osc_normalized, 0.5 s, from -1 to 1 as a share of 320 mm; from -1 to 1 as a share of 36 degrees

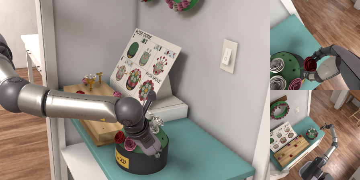R 434 -552 1005, 30 76 -58, 41 -65 -64, 36, tips 13 14 104, 20 62 105, 6 62 105, -8 36 47. Base. Camera 35 -1230 1503, 42 82 -39, 89 -45 3

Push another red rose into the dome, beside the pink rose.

[0.009, 0.022, -0.021, 0.012, 0.003, -0.006, 0.48, 0.000, 0.000, 0.000, 0.000, 0.000, 0.000, 0.000, 0.000, 0.000, 0.000, 0.000, 0.000, 0.000, 0.000, 0.000]
